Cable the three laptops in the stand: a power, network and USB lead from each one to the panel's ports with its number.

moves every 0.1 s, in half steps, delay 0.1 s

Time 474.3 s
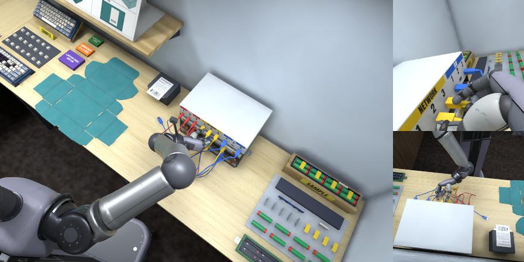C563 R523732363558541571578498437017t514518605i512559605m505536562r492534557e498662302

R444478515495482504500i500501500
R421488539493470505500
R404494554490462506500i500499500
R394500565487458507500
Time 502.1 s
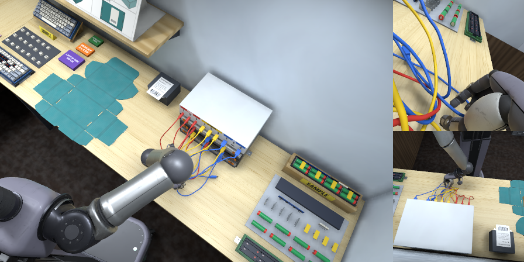C563 R499772329527594521560500420006t513526604i513552606m506537563r492534555e496670308

Ri500495500
Rt500504500i501494499
Rt500504500i501494499
Rt500504500
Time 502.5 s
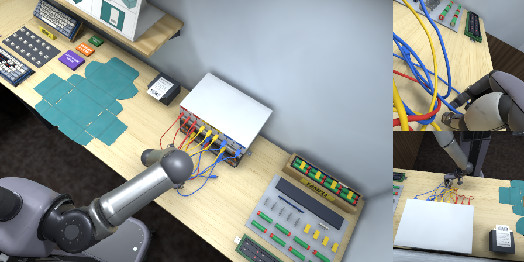C563 R499772329527594521560500420000t513530604i513548606m505537563r492534555e496670308

Rt500504500i500496499
Rt500504500
Rt500505500i501496499
Rt500506500
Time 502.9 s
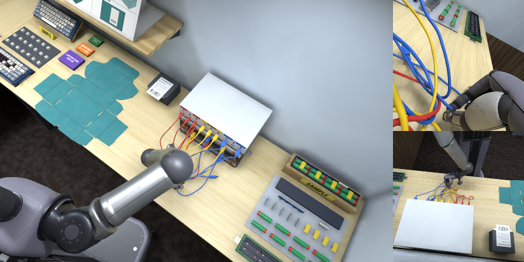C563 R499772329527594521560500420000t513533605i514543605m505537563r492534555e496670308

Rt500507499
hold
hold
R495488497500492500500t501511497i501490497m500500498r500500499
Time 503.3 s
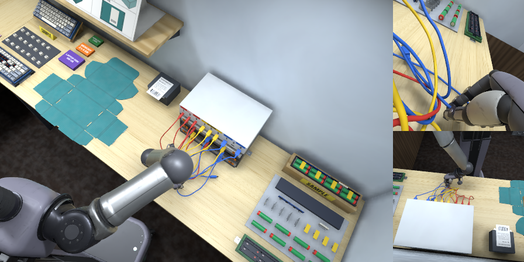C563 R499772329527594521560500420000t513536605i514544606m505537563r492534555e496670308

R491478495500482500500t501515495i502486495m500500497r500500497
R489468491500472500500i502485494
R488464489501468498500t501516494m500500497
R487464486501466498500m500500497r500500498
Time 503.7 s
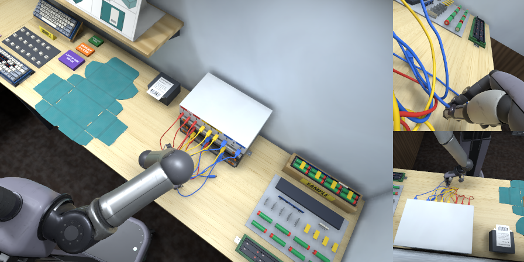C563 R498770328525594523566500425000t513536606i516544606m505537560r492534553e496667307

R485470482498470499500r500500498
R481474476497474501500m500500497r500500498e507478474
R478480470496480503500r500500498
R476484464496484503500m500500497r500500498
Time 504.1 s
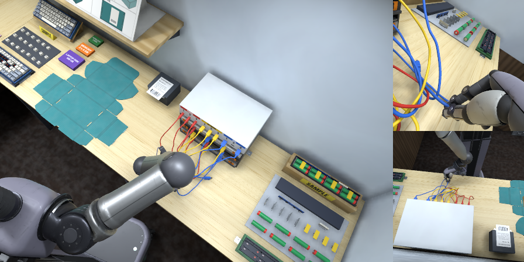C563 R496764325520594527580500440000t515536606i518543606m506537557r492534551e497662303

R474488460495488502500r500500498
R472490459494488503500m500500498r500501498
R472492459494488503500m500501498
R474492460495488504500
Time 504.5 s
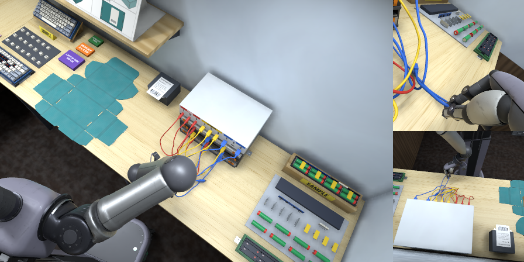C563 R491762318517595525584500446000t515536606i518543606m506537554r492535548e498660300

R476494461496490503500r500501499
R483494472
R490496485
hold
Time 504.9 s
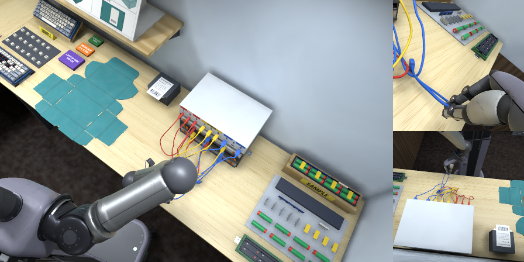C563 R488761313514596525587500451000t515536606i518543606m506538553r492536547e498659299

hold
hold
hold
hold
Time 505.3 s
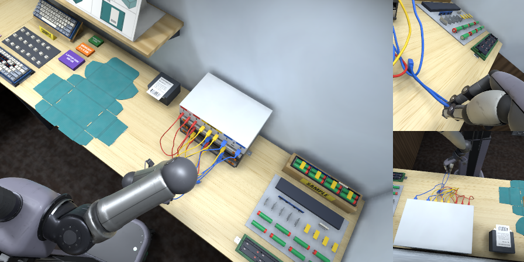C563 R488761312514596524587500451000t515536606i518543606m506538553r492536547e498659299

hold
R497498501497500501500
R496496498494500503500
R494494494490500506500
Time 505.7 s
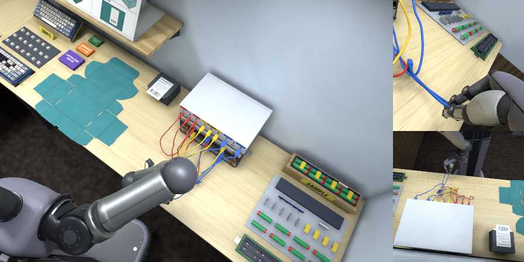C563 R488761312514596524587500451000t515536606i518543606m506538553r492536547e498659299

R493492492487500507500
R491492491486500508500
R493490492485500510500
R493490492484500509500
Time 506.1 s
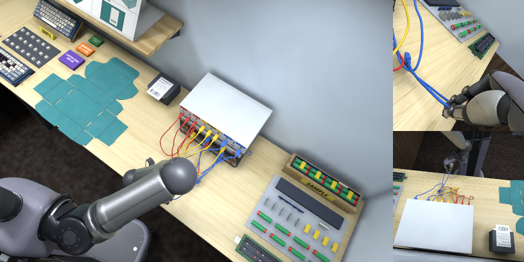C563 R487760311510598518587500451000t515536606i518543606m506538553r492536547e498657298

R493490492484500509500
R491492491484498507500
R493492492484500507500
R493492492484500507500
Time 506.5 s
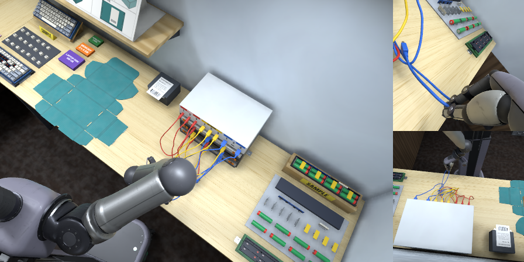C563 R486759309505600509587500451000t515536606i518543606m506538553r492536547e497655296

R493490492484500509500
R491490491485500510500
R491490491485500510500
R492492489484500507500
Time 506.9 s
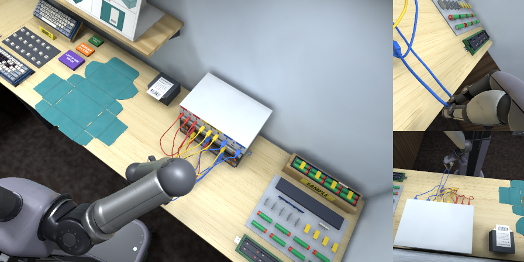C563 R485758307499600499587500451000t515536606i518543606m506538553r492536547e497653296

R494492490484500507500
R493492492484500507500
R494492494489500508500
hold
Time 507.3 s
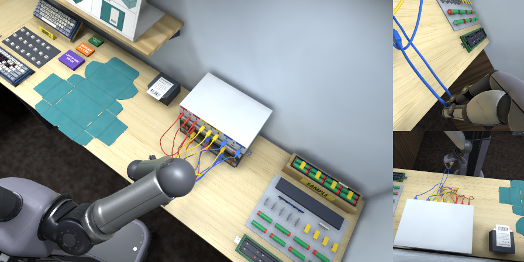C563 R484757305495599491587500451000t515536605i519543606m506538553r492536547e497652295

hold
hold
hold
R514488496498498499500
R529476493497498501500
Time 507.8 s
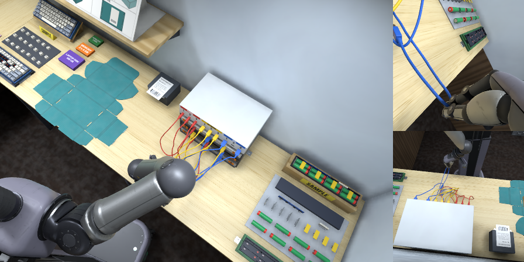C563 R484756305493599488587501451000t515536605i519543606m506538553r492536547e497651295

R542466491497496501500
R547464489497496501500
R550466489496496500500
R552470488497494501500
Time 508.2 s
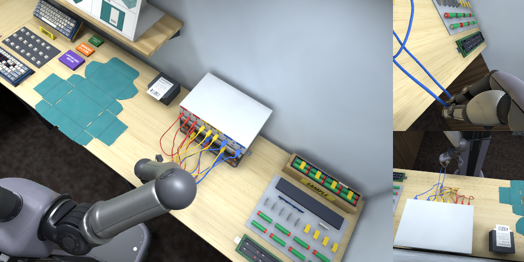C563 R491751303492599486588500453000t515536605i519543606m506538553r492536547e497647287

R557476484500492500500e498478442
R560480478504490497500e497478439
R562486475505488496500
R563490473507488495500e485472464
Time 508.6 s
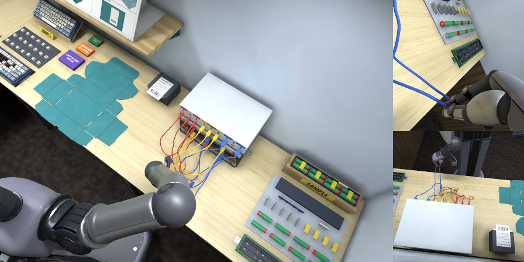C563 R501747301493599486590501457000t515536605i519543606m506538553r492536547e496643278

R565498474507486495500e479468484
R566504472509486496500e478468499
R563512473509482496500e482478508
R561518472512480495500e490488510
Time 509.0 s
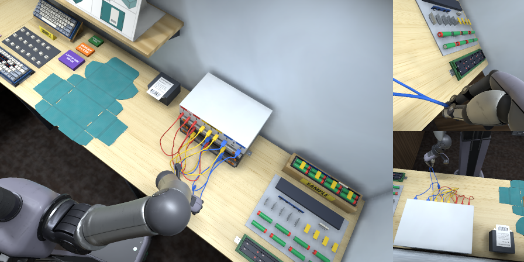C563 R512748296496599491593500464000t515536605i519543606m506538553r492536547e494638273

R558528473512478495500e501504510
R554536473512478495500e511516504
R550542475509480496500e520528504
R544546478508482498500e526536503
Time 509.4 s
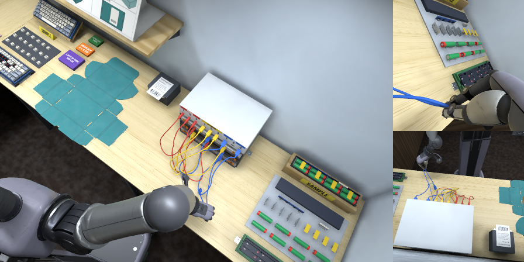C563 R522753292499600497597500476000t515536605i519543606m506538553r492536547e493638275

R538548480505482498500e528542504
R536552481503484499500
R531554481500484500500
R530556482500486500500
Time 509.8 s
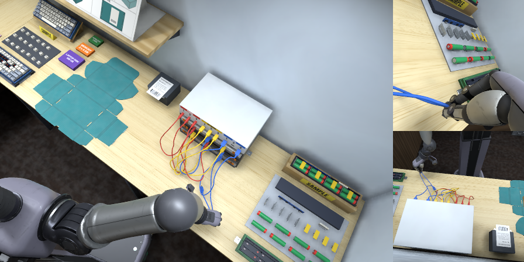C563 R528760289500600500599500485000t515536605i519543606m506538553r492536547e498644275

R529556484500486500500
R529556484501486498500
R528552486501486498500
R524548486501488498500
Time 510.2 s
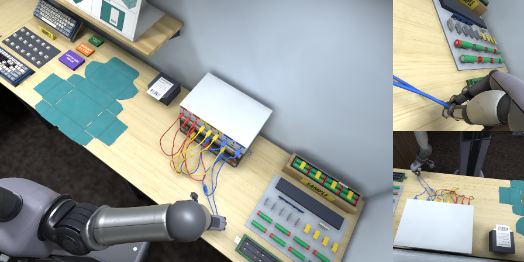C563 R534771286500600500600500494000t515536605i519543606m506538553r492536547e503653272

R516532488498492499500
R507516495
R501504498500498500500
R499500502
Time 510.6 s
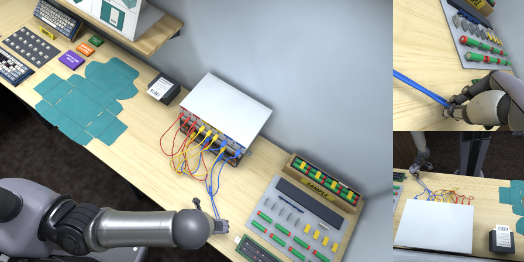C563 R537776284500600500600500499000t515536605i519543606m506538553r492536547e505660268

hold
hold
hold
hold
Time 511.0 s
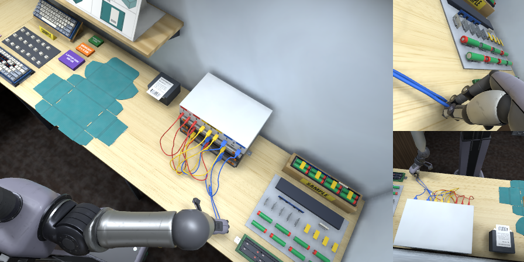C563 R537776284500600500600500499000t515536605i519543606m506538553r492536547e505660268

R499498502
hold
R499498502
R499498502
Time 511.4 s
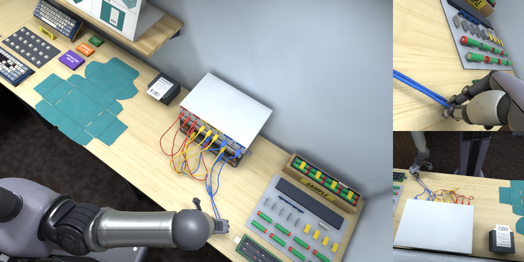C563 R537776284500600500600500499000t515536605i519543606m506538553r492536547e505660268

hold
hold
hold
hold
R498494499507500499500
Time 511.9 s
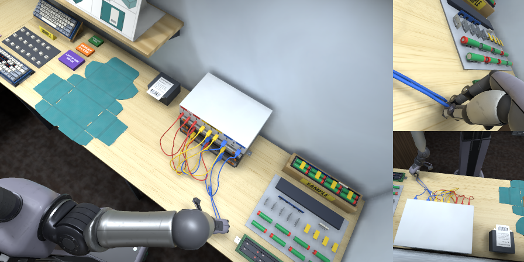C563 R537776284500600500600500499000t515536605i519543606m506538553r492536547e505660268

R498492499519502499500
R497488496530504499500
R496488495538506498500e496500454
R494486494539506499500e495500463
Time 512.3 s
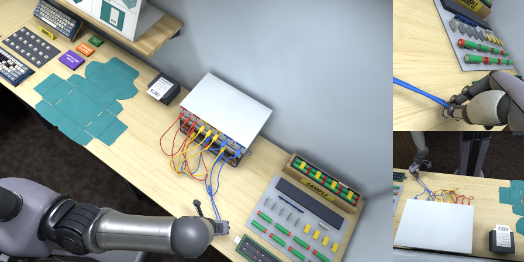C563 R537775284500600509600500498000t515536605i519543606m506538553r492536547e505660264

R494486494539506499500e496500470
R495488497535504499500e497502476
R496490498528504499500e498504483
hold
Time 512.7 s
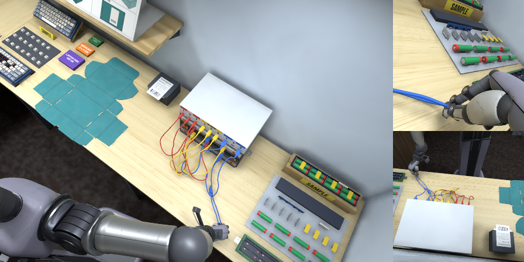C563 R537773284502595530600500495000t515536605i519543606m506538553r492536547e504660258

hold
R499498502503500499500
hold
hold
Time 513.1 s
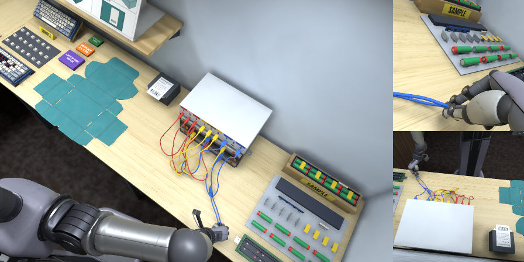C563 R537772284502593537600500494000t515536606i519543606m506538553r492536547e504660257

hold
R497496501
R494492499497500501500
R492488498496502500500
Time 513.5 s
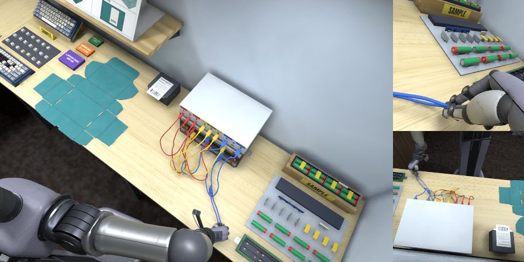C563 R537772284502593537600500494000t515536606i519543606m506538553r492536547e504660257

R493486496493502501500
R492486498e497482521
R492486498495502502500
R492486498495502502500
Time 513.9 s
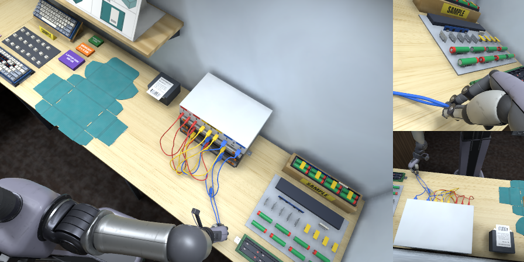C563 R536770283502594534600500493000t515536606i519543606m506538553r492536547e503657259

R490486497493502501500
R490486497493502501500
R490486497
R492486498496502500500e496484523
